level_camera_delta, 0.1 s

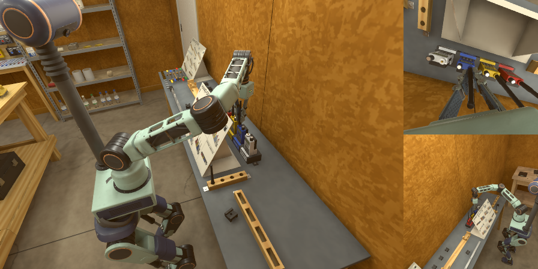R 136 570 854, 0 100 0, -74 0 67, 13. Base. Camera 1590, -5 61 79, 100 9 0

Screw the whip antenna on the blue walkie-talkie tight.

R499500501500536500487 B500500500
